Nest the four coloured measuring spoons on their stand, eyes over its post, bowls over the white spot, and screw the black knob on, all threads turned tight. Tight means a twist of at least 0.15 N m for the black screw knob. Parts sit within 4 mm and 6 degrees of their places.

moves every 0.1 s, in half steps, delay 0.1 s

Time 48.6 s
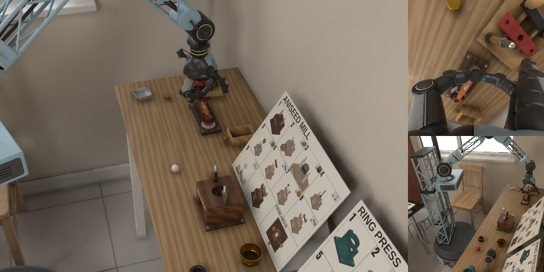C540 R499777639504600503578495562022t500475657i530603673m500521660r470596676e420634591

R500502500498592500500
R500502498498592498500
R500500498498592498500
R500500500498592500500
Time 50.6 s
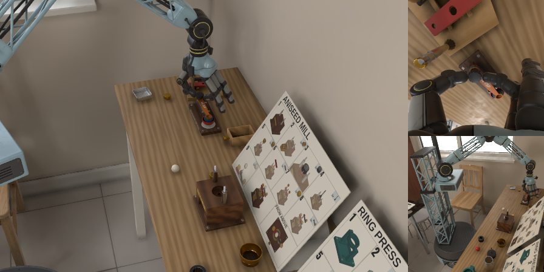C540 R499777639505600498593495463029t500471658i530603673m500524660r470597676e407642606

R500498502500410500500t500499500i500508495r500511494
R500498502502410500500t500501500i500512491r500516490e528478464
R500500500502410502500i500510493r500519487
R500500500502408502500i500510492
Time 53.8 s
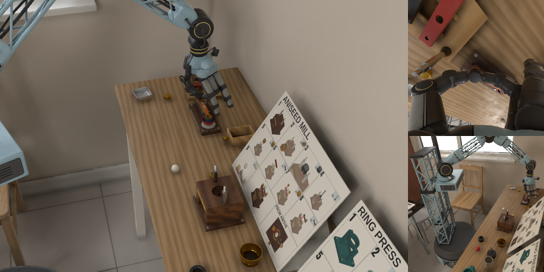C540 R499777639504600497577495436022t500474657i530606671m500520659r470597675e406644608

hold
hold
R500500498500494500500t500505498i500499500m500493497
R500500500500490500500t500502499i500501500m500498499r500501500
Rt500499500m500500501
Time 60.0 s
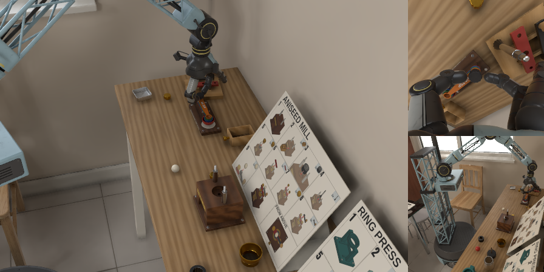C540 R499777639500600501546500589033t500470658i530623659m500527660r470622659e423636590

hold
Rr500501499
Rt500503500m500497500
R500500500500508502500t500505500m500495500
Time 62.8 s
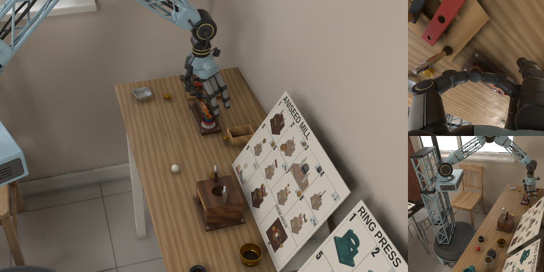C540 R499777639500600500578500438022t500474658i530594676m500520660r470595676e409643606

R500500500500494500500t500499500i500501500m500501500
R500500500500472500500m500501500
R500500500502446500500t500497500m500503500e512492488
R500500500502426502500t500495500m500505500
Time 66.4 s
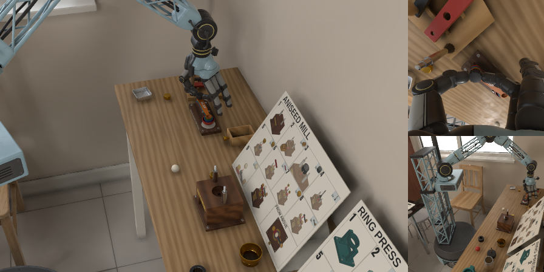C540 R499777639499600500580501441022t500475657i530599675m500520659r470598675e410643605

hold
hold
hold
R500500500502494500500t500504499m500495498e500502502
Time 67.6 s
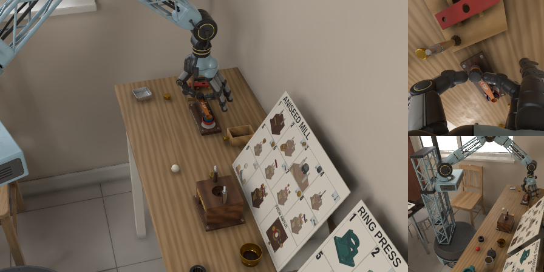C540 R499777639500600500598500480029t500471658i530599675m500524659r470595676e412642603

R500498500502406500500t500499500i500514491r500517491
R500498502502404500500t500501500i500515490r500519489
R500500502500404500500i500516489r500518489e522490473
R500500502500404500500i500514490m500501501r500514490
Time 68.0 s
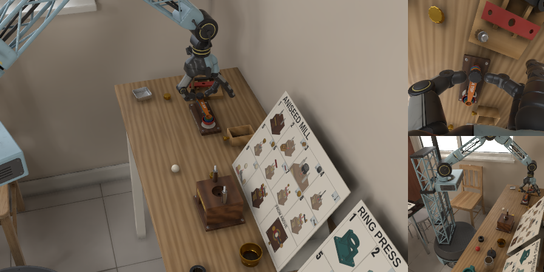C540 R499777639500600500586500550033t500470657i530611667m500527659r470611668e418638596

R498498502502416500500i500510492r500511491
R500498500502434500500i500506495
R500498498500460500500i500503497r500504496
Rr500505496
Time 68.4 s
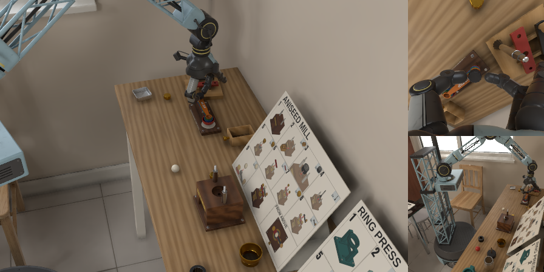C540 R499777640500600500545500589033t500471657i530623658m500527660r470621660e423636590

hold
hold
R500502500500506500500t500502501m500497500r500501499
R498502500500510500500t500505501m500495500
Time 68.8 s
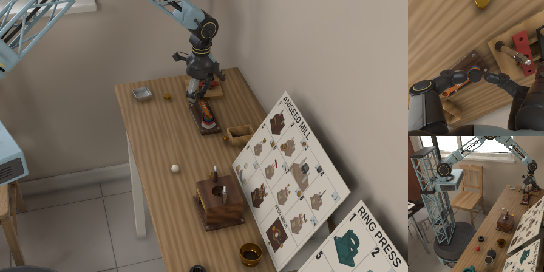C540 R499777640500600500543500590033t500471657i530624657m500527660r470625656e423636590

R498500500500508500500t500505500m500495500
Rt500504500m500495500
Rt500500499i500499501m500497499r500499501
R500500502500504500500t500505496i500495504m500490494r500495504
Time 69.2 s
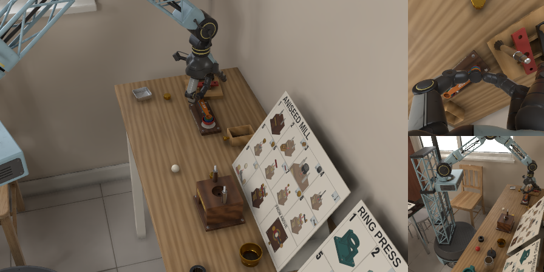C540 R499777639500600500547500588025t500474659i530624657m500522660r470625657e423636590

R500500500500528500500t500511493i500493506m500482489r500493506
R502500500500554500500t500513493i500492506m500481489r500493506e482508523
R502498498500576500500t500513494i500492506m500481491r500492506
R500498498498590500500t500512495i500492506m500483492r500492506
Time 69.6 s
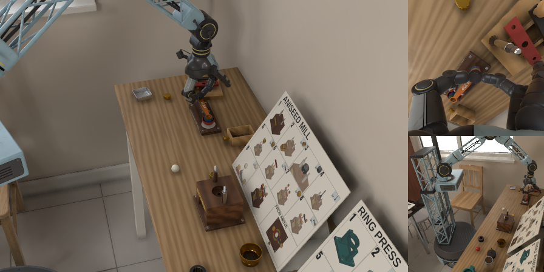C540 R499778640500600500570500572021t500475657i530617663m500520658r470618662e421637593

R500498498498596500500t500511496i500492505m500484493r500492506
R500498498500596500500t500510496i500492505m500485493r500492505
R500500498500594500500t500509496i500492505m500487494r500492505
R500500498498594500500t500508497i500492505m500488495r500492505
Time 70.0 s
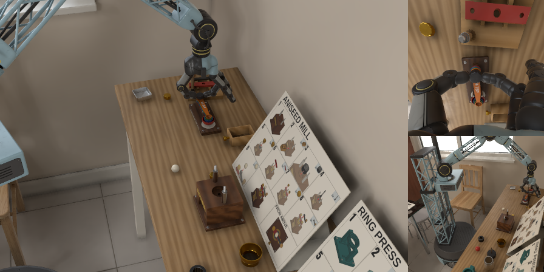C540 R499777639500600500600500507021t500476657i530608669m500520659r470608670e415639599

R500500498498592500500t500507497i500492505m500489496r500492504e472520534
R501500496500580500500t500506497i500491504m500490496
R500500498500564500500t500506497i500493503m500491496r500496502
R500500498500540500500i500495502r500495502
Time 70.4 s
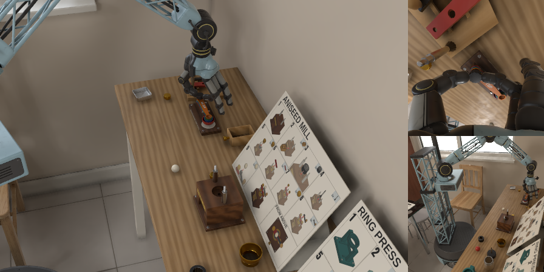C540 R499777639500600500584500446022t500475658i530598675m500520659r470599674e410643605

R500500498500516500500t500506498m500492497
hold
hold
R500500498500494500500t500504498m500495498
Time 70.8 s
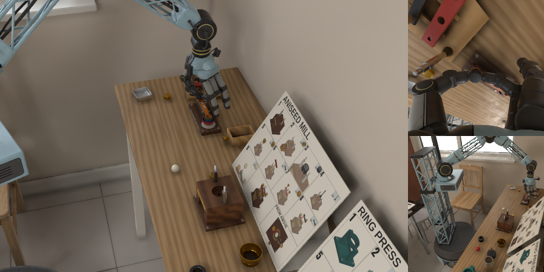C540 R499777639500600500577500436022t500475658i530595676m500520659r470595676e408644607

R500500498500490500500t500501500m500499500
Rt500499500m500501500r500501500
R500500500500494500500
R500502500500472500500t500499500m500501500
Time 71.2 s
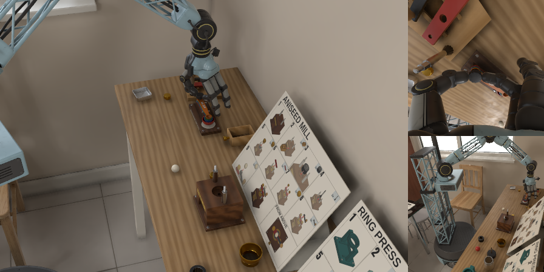C540 R499777639500600500580500440024t500474658i530595676m500521660r470596676e409644606

R500500500500446500500m500501500
R500498500502426500500t500496500m500504500e518486479
R500500502502414500500t500495500
R500500502500408500500t500495499
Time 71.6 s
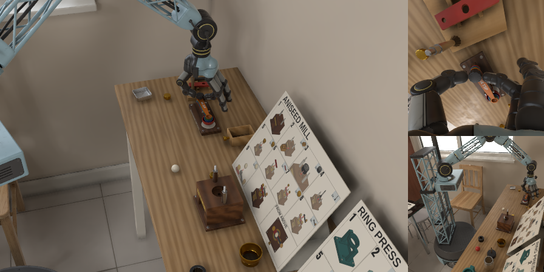C540 R499777639500600500598500479029t500472658i530595676m500524660r470596676e411642603

R500498502500404500500t500499500i500511494m500502500r500510494
R500498502502404500500t500501500i500520489m500502500r500517490
R500500500502404500500i500520489r500520488
R500500500500404500500i500515490r500516489e525490472
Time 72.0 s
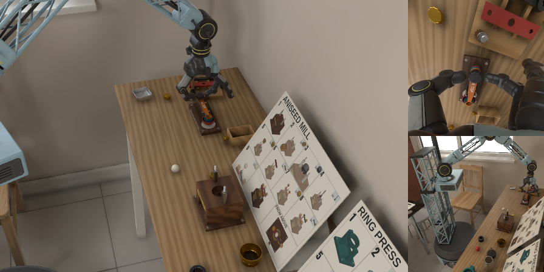C540 R499777639500600500587500549034t500469658i530608669m500527660r470608670e417638597

R498498502500416500500t500501500i500512491r500512491
R498498502500434500500i500509493r500508493
R500500498500460502500i500506495
Ri500502498r500503497
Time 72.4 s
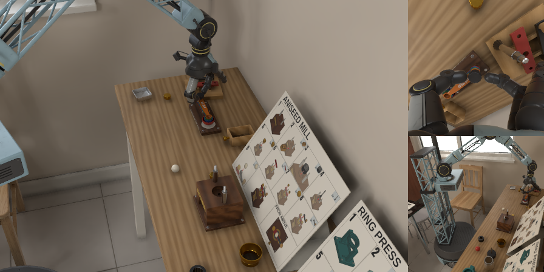C540 R499777640500600500546500589033t500470658i530623658m500527660r470622659e422636591

Ri500501499
Ri500503497
Ri500503497
R500498500502504498500t500504500m500496500
R500498500502510498500t500505500m500495500
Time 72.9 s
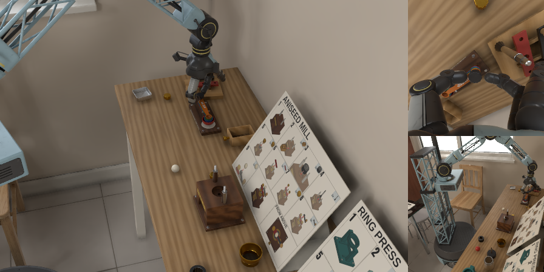C540 R499777640499600500543501590033t500470658i530622659m500527660r470624657e423637590

hold
R500500500500504500500t500501500m500495500
Rt500501499i500503497m500496498r500499502
Rt500507496i500499500m500488494r500496504
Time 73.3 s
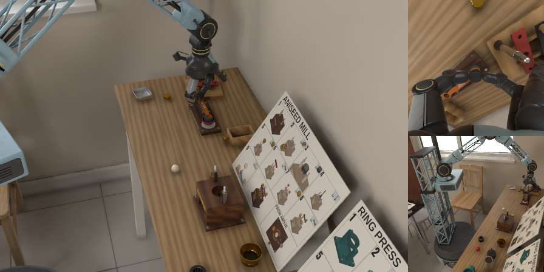C540 R499777639500600501548499588025t500474658i530621660m500522660r470624657e422636590

R500500500500520500500t500512493i500496503m500481489r500493506
R500500500500546500500t500512494i500494505r500493506
R500498498500570500500t500513495i500495504m500482491r500492506
R500498498500586500500t500512496i500496503m500484493r500492506e472512534
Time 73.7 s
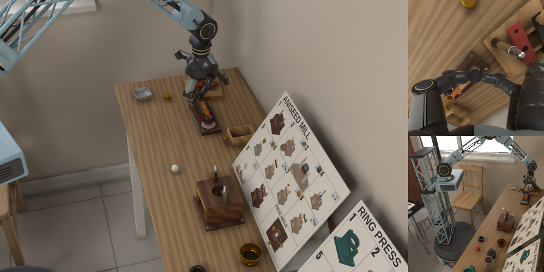C540 R499777640500600501562499579021t500475657i530614666m500519658r470619662e421636592

R500498498500594500500t500510496i500496502m500485493r500492506
R500500498498594500500t500509496i500497502m500487494r500492505
R502500498500594502500t500507497i500498501m500488495r500492505
R500500498500594502500i500495503m500489495r500492505
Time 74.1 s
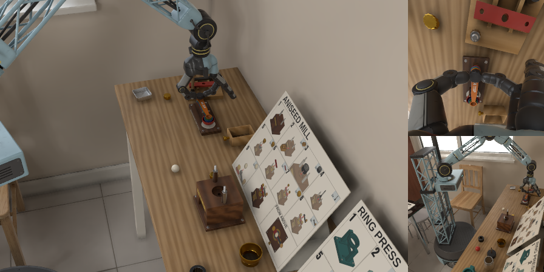C540 R499777639500600501598499522021t500476657i530608670m500520659r470610669e415639599

R500500498500592500500t500506497i500495503m500491496r500492505
R500500498498584500500t500506498i500495503
R500500498498570500500t500505498i500496502m500492497e477516527
R500502498500548500500r500499500
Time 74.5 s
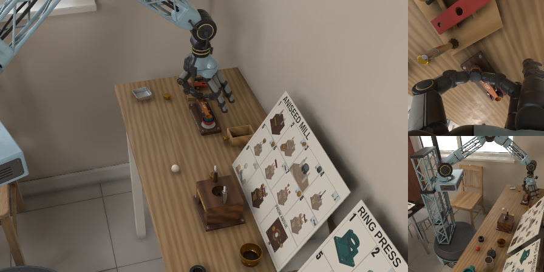C540 R499777639500600501589500455021t500475657i530604672m500520659r470601674e410642604

R500500498500522500500i500498501
Ri500497501
Rr500498501
hold
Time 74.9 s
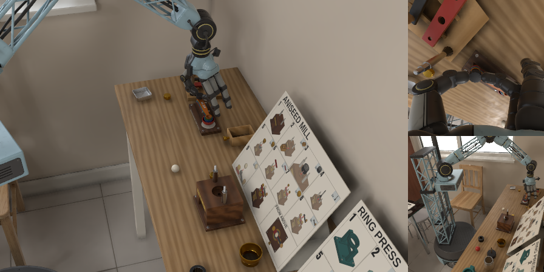C540 R499777639500600500577500436022t500475658i530600674m500520659r470599674e408644607

R500500498500498500500t500503499m500496499r500498501
R500500498500494500500t500501500i500502499m500499500r500501499
R500500498500492500500t500499500m500501500
hold
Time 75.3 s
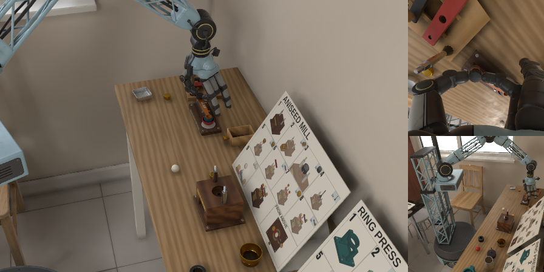C540 R499777639500600500579500439023t500474658i530599674m500521660r470598675e408643607

R500502500502486500500t500499500i500501500m500501500
R500500500502460500500t500499500m500501500
R500500500500436500500t500495500m500505500
R500500500500420500500
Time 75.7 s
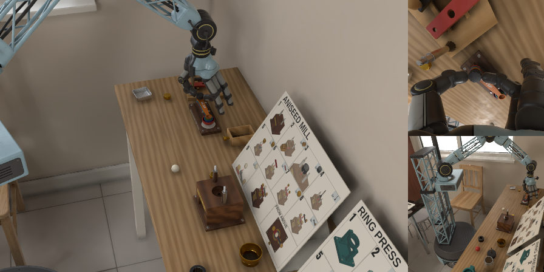C540 R499777639500600501590500457026t500472658i530601674m500522660r470599674e410642605

R500500502500412500500t500496499i500501499r500502499e520488475
R500498502502408500500t500500499i500512492r500513493
R500498502502404500500t500501500i500515490r500519488
R500498500500404500500i500516489r500518488
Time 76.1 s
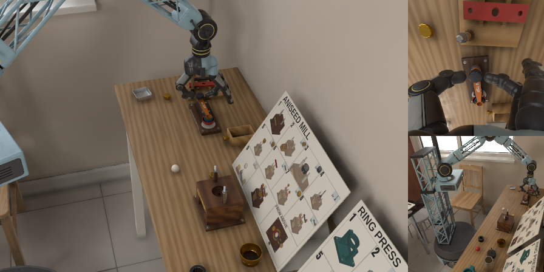C540 R499777639500600501597500523034t500469657i530606671m500527660r470606671e415639599

R500500502500404500500i500513490r500513490
R499498504500408498500i500510492r500509493e520490475
R500498500502424500500
R498500500500444500500i500504497
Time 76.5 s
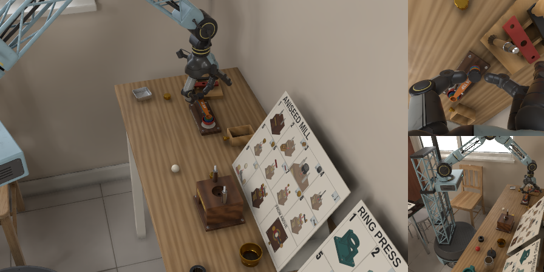C540 R499777640501600500559499580033t500470658i530622659m500527660r470623658e420637593

R500500500500472500500r500501499
R500500500500492500500
hold
hold
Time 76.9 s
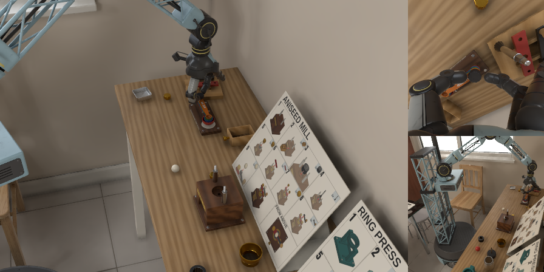C540 R499777640500600500543500590033t500470658i530625657m500527660r470623658e423636590

R498500500500508500500t500502500m500498500
R498502500500512502500t500505500m500495500
Rt500505500
Rt500504500m500495500
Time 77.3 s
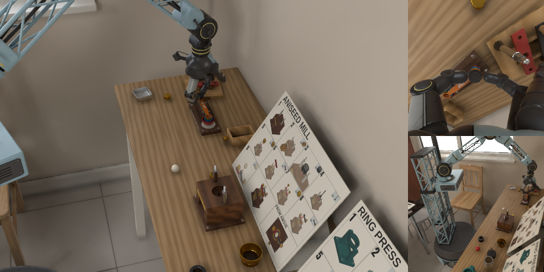C540 R499777640500600500547500588028t500472658i530625657m500524660r470623659e422636591

Rt500500499m500498499
R500500500500506500500t500506497i500497503m500489495r500499501
R500500500500528500500t500512493i500493506m500480488r500495504
R500500498500554500500t500514493i500493506m500478487r500491507
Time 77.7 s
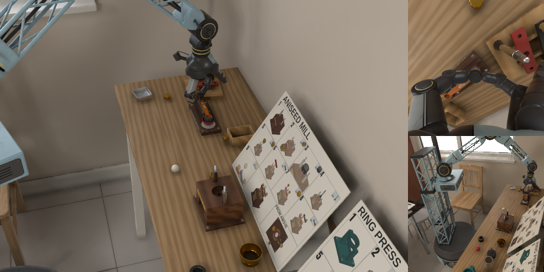C540 R499777640499600500552500586023t500474657i530624658m500521659r470622659e422637591

R500500498498576500500t500514494i500492506m500479489r500491507
R500498498498588500500t500512495i500492506m500481491r500492506e470510536
R500498498500594500500t500511496i500492506m500482492r500492505
R500498498500596500500t500510496i500492505m500484493r500492505
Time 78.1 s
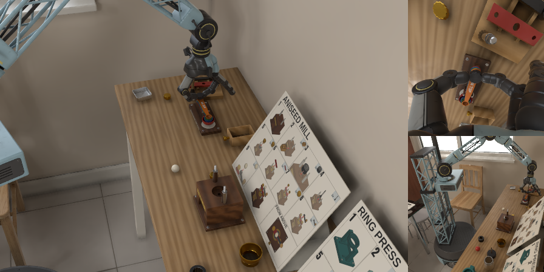C540 R499777639500600500591500542021t500476657i530614666m500520659r470612667e418638596

R501500496498596500500t500508497i500492505m500486494r500492505
R501500496498594500500t500507497i500493505m500488495r500492505
R501500496500592500500t500506497i500492505m500489495r500493504
R501500496500580500500t500505498i500495503m500490496r500496502e475518528
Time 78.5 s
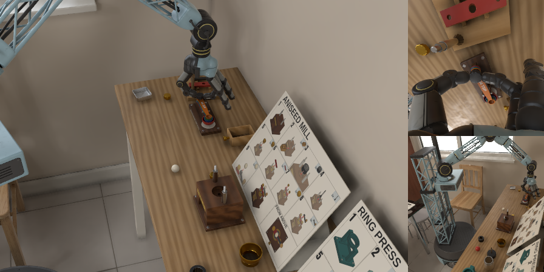C540 R499777639500600500596500472021t500476657i530606671m500520659r470603673e412641602

R498502498498564500500i500501499m500491496r500498501
R498502498498540500500i500501499r500498501
Ri500499500
hold
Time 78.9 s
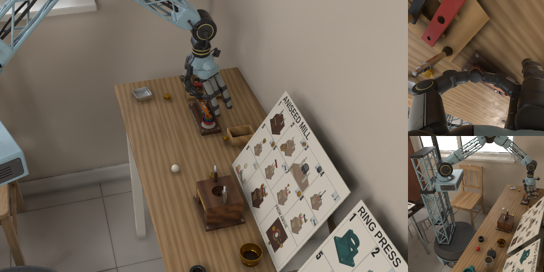C540 R499777639500600500577500436022t500475658i530603673m500520659r470599675e408644607

Ri500497501
Rt500505498i500497501m500492497r500499500
R500500498500496500500t500502499i500499500m500496499
R500500498500492500500t500499500i500502499m500499500r500501500
R498502498502492500500m500501500r500501500
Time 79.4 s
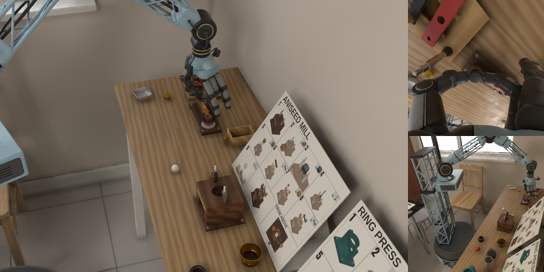C540 R499777639500600500577500437023t500474658i530598674m500521660r470597675e408645607

R498502498502494500500
R500500498500478500500t500499500m500501500
R500500500500454500500t500498500m500502500
R500500500500432500500t500495500m500504500
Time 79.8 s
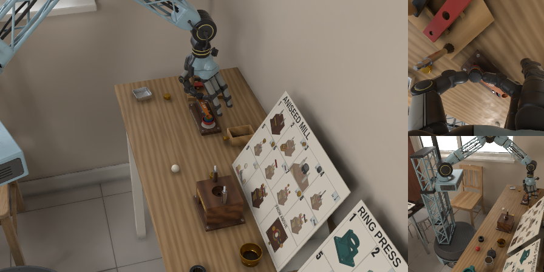C540 R499777639500600500585500448026t500473658i530601674m500522660r470599675e409644606

R500498500500416500500t500495500m500505500
R502498502502408500500t500498500i500506497r500506497
R500500502502406500500i500514491m500502500r500514492
R500498500502404500500t500501500i500516489r500514491e522486473
